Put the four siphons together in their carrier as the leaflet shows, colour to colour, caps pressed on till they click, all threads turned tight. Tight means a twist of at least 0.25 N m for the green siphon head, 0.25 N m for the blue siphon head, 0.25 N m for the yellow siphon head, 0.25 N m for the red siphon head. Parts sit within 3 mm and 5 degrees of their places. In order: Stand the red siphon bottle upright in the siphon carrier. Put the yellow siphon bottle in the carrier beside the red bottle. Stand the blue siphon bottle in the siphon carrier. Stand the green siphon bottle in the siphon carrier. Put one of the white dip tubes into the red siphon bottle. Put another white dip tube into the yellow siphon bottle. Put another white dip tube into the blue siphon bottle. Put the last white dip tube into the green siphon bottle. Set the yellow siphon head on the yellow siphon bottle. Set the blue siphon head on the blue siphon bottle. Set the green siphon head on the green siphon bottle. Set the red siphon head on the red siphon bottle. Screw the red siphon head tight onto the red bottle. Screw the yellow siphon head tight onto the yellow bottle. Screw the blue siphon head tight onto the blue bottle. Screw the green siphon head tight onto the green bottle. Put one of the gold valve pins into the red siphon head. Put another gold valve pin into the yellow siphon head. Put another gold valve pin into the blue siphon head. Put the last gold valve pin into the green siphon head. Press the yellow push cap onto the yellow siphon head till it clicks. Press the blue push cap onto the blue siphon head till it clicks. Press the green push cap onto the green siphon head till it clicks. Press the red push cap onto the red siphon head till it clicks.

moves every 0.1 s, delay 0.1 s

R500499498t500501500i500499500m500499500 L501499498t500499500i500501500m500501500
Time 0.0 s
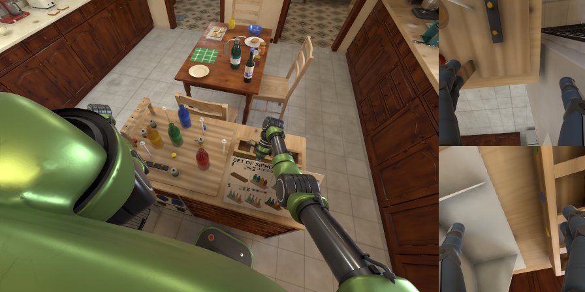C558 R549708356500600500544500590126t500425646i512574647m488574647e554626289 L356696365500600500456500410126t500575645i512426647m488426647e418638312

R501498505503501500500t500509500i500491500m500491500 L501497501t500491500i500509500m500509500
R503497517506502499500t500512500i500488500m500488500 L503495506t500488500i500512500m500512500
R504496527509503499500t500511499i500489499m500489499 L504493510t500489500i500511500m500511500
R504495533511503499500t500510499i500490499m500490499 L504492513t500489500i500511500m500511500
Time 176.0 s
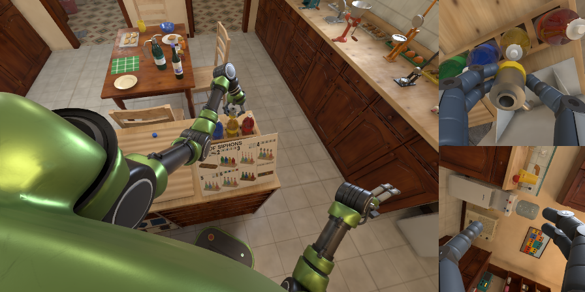C558 R648660293594524525512410541079t500451646i512548647m488548647e550657218 L514670407494600502595506468032t500524645i512475646m488475646e474630331

hold
L504499509
L507500518501500500500
L507503517
L504507511
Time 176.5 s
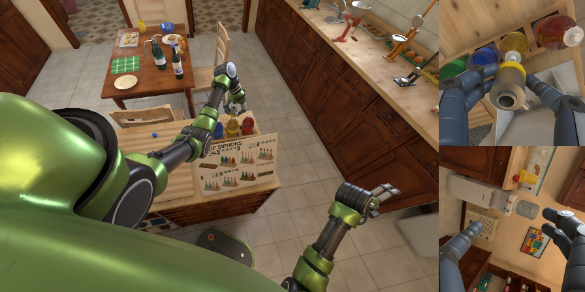C558 R648660293594524526512410541079t500451646i512548647m488548647e550657219 L516671411494600502595506468032t500524645i512475646m488475646e474628334

L501513503
L500517500
L499519498
L499518498
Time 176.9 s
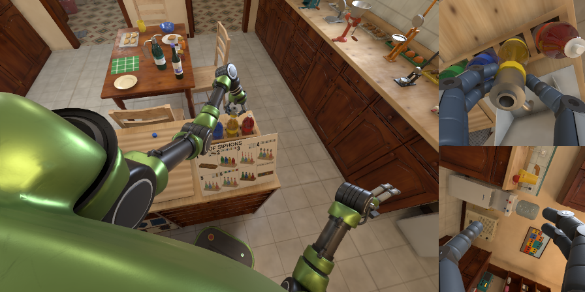C558 R648660293594524526512410541079t500451646i512548647m488548647e550657218 L516675413494600502594507468032t500524645i512475646m488475646e475625335

L499514499
L500511499
L500507499
L500504499
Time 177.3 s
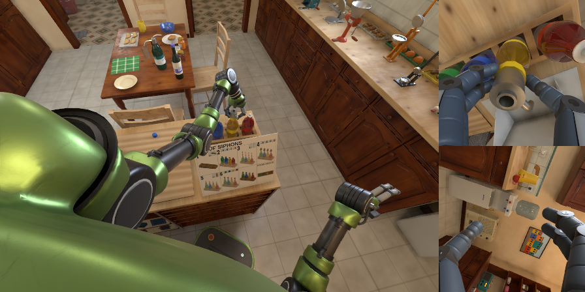C558 R648660293594524525512410541079t500451646i512548647m488548647e550657218 L516680413494600502595507468032t500524645i512475646m488475646e475626335

hold
hold
hold
hold
L500500499t500490498i500509498m500509498
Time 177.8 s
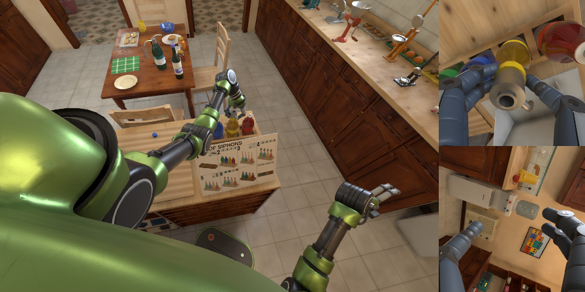C558 R648660293594524525512410541079t500451646i512548647m488548647e551657218 L516681413494600502595507468032t500524645i512475646m488475646e475626335

Lt500501500i500501500m500501500
Lt500501500i500498500m500499500
Lt500502500i500497500m500497500
Lt500503500i500496500m500497500
Lt500509500i500492500m500493500
Li500494500m500493500
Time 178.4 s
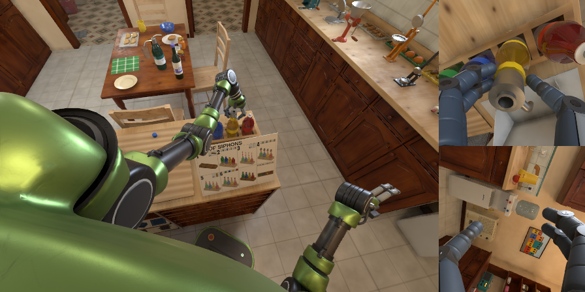C558 R648660293594524525512410541079t500451646i512548647m488548647e550657218 L516681413494600502595507468040t500528645i512471646m488471647e475626335

Lt500506500m500495500
Li500498500m500498500
hold
L499494499
L499486499
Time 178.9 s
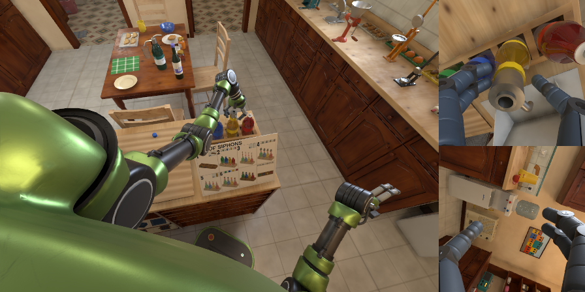C558 R648660293594524525512410541079t500451646i512548647m488548647e550657218 L516681413494600502595507468053t500535645i512466646m488465647e475626335

L499474499
L499462499
L500454499
L500450498
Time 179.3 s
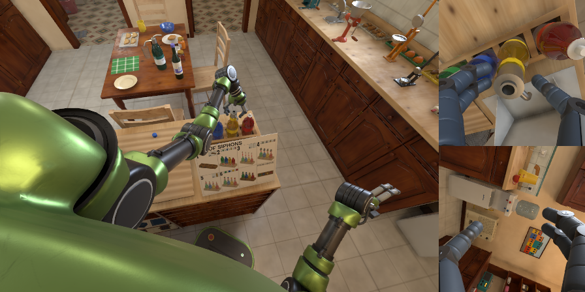C558 R648660293594524525512410541079t500451646i512548647m488548647e550657218 L516675413494600503594506468053t500535645i512465646m488465647e475625335

L500453498
L499459498
L499470499
L499482499
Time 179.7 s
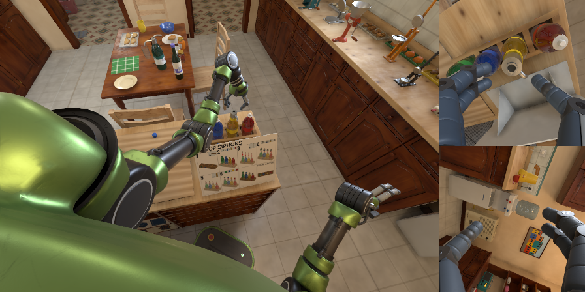C558 R648660293594524525512410541079t500451646i512548647m488548647e550657218 L516660413494600503595507468053t500535645i512465646m488465647e476623337

hold
hold
hold
hold
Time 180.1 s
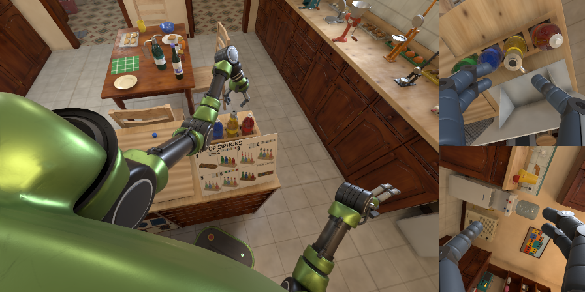C558 R648660293594524525512410541079t500451646i512548647m488548647e550657218 L516655413494600502595507468053t500535645i512465646m488465647e476622338

B500501500
B496505500
B489514500
B481525500
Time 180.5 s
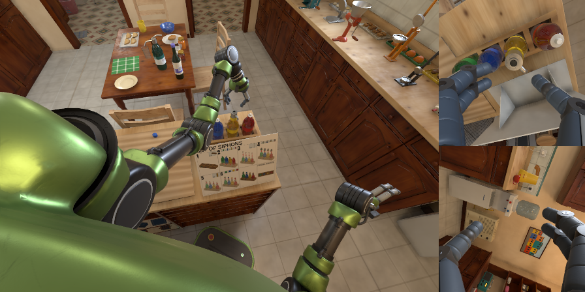C558 R647660293594525525513410541079t500451646i512548647m488548647e550657218 L516656413494600502594507468053t500535645i512465646m488465647e475622338

B474534499
B468541499
B464546500
B462549500
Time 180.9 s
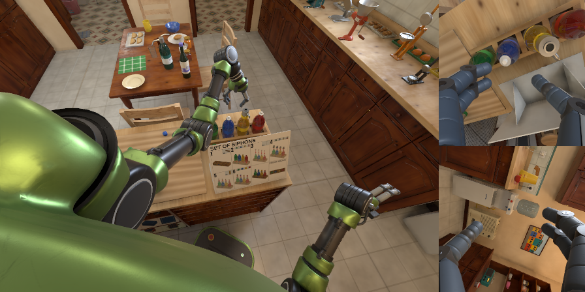C558 R646660293594524526512410541079t500451646i512548647m488548647e552657218 L515655413494600503595507468053t500535645i512465646m488465647e478622338

B462550499
B463548499
B466544500
B471538500
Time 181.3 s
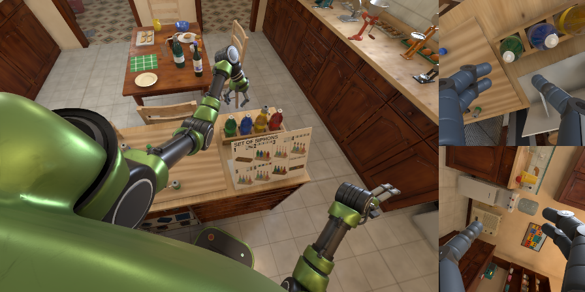C558 R648659293594524525512410541079t500451646i512548647m488548647e554657219 L517655413494600502595506468053t500535645i512465646m488465647e480622339

B477530500
B484521500
B491512500
hold
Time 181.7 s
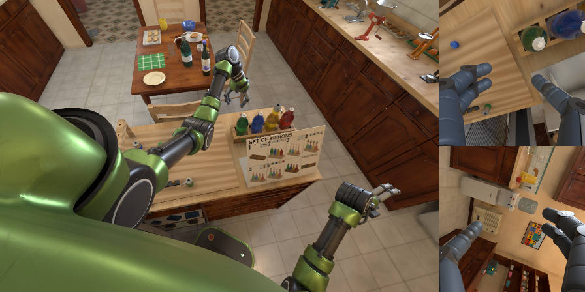C558 R649659293594524525512410541079t500451646i512548647m488548647e554657219 L518655413494600503595506468053t500535645i512465646m488465647e479622339

hold
hold
hold
L496498497
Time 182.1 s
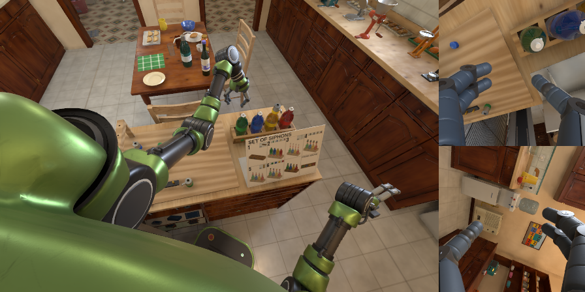C558 R647660293594525525513410541079t500451646i512548647m488548647e549657218 L516656413494600502594507468053t500535645i512465646m488465647e475622338

hold
hold
hold
hold
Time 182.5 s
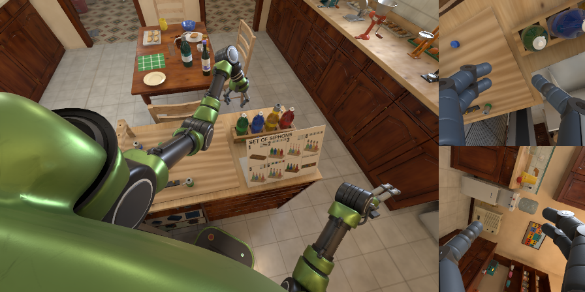C558 R648659293594524526512410541079t500451646i512548647m488548647e551657218 L516655413494600502595506468053t500535645i512465646m488465647e477622338

L501500499
R500504499e501504501 L500503498e500503501
R499510498e501512501 L499510498e500510501
R498520498e501520501 L498520498e500519501
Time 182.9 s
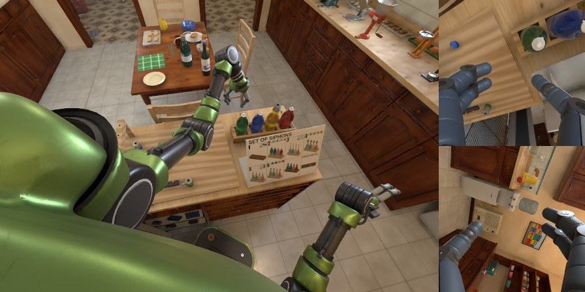C558 R647660293594524525512410541079t500451646i512548647m488548647e550657218 L516656413494600502594507468053t500535645i512465646m488465647e476622338

R499528499e500525500 L499528499e500525501
R500532499e500527500 L499532499e500527500
R500531499e500527501 L500530499e500527501
R500529499e501528501 L500529499e500527501
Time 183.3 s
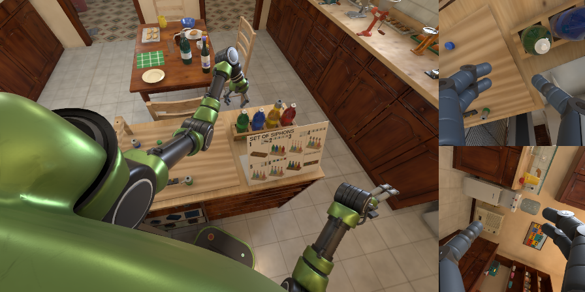C558 R648661293594524525512410541079t500451646i512548647m488548647e550656218 L516657413494600502595507468053t500535645i512465646m488465647e476621338

R499527499e501528501 L500527499e501527501
R499527499e501528501 L499527498e501527501
R499527499e501528501 L499526498e501526501
R500525499e501528502 L499524499e501525502
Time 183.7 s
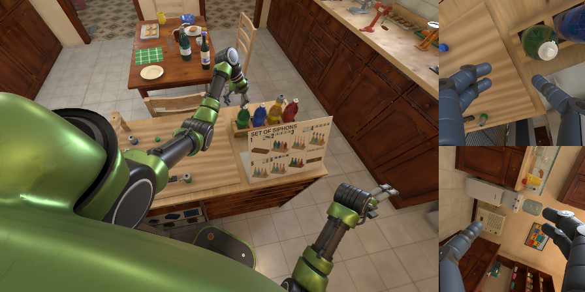C558 R647661293594524526512410541079t500451646i512548647m488548647e550656218 L516657413494600503595507468053t500535645i512465646m488465647e476621338

R500519499e502526503 L500519499e501522503
hold
hold
hold
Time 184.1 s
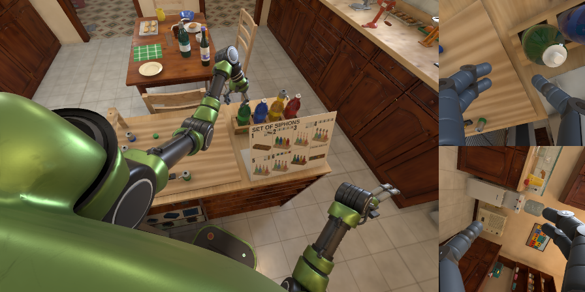C558 R647660293594524526512410541079t500451646i512548647m488548647e550657218 L516656413494600502594507468053t500535645i512465646m488465647e476622338

hold
L491500501501496501500t500499500i500501500m500502500
L483501503502493502500t500497500i500502500
L471507506503487503500t500492499i500506499m500506499
L461514508504483504500t500497500i500503500m500503500
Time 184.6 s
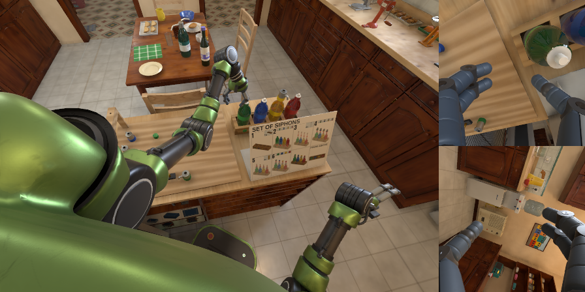C558 R648660293594524526512410541079t500451646i512548647m488548647e550657218 L514656413493600503595508471051t500535645i512466646m488466647e475623338

L453519509505480505500t500502500i500499500m500499500
L449522508505478505500t500504501
L446523507506477505500m500498500
L445524506506477506500
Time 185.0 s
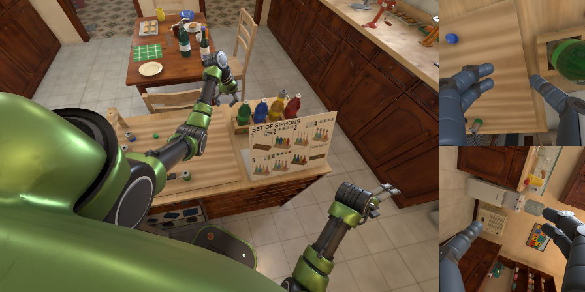C558 R648660293594524526512410541079t500451646i512548647m488548647e550657218 L501661416487599505599513491048t500533645i512468646m488468646e469628334

L444523504506477506500
L443522503506476506500
L443521501506476505500
L442521499506476505500
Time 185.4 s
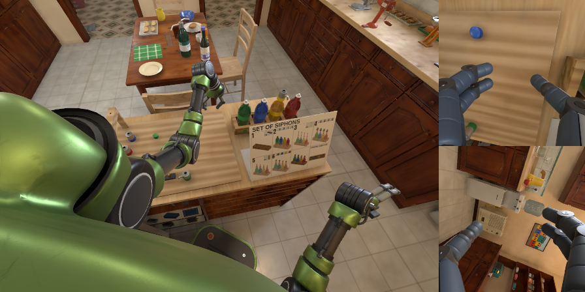C558 R648660293594524526512410541079t500451646i512548647m488548647e551657218 L483669418480598507597519518050t500534646i512467646m488467646e463635329

L441520497506477505500
L441519496506477506500
L441517494506477506500
L441516492506477506500
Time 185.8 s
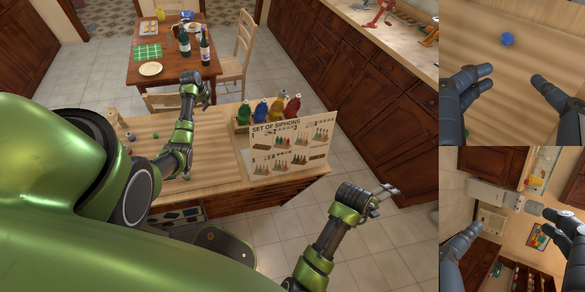C558 R648660293594524526512410541079t500451646i512548647m488548647e551657219 L464675418473596507587522544050t500534646i512467646m488467646e457640323

L441516490506477505500
L441515489507477505500
L441514487507476505500
L441514486507476505500
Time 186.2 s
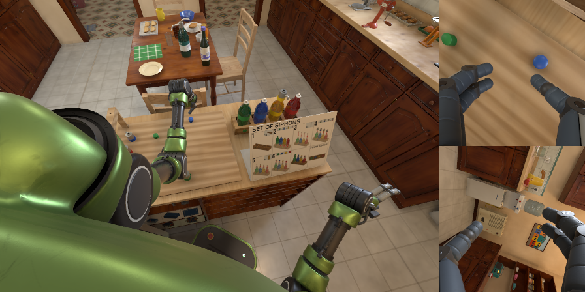C558 R648660293594524526512410541079t500451646i512548647m488548647e551657219 L445681416466594505571522566050t500534646i512467646m488467646e452644317

L441512484507477506500
L441512483507477506500
L440511481508477506500
L440511480508477505500
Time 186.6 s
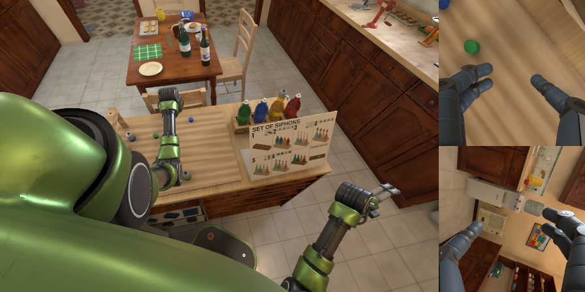C558 R648660293594524526512410541079t500451646i512548647m488548647e551657219 L425685411459591502550520584050t500534646i512467646m488467646e448647311

L440511478509478505500
L441511476509478506500
L441511474509478506500
L442511474509478506500
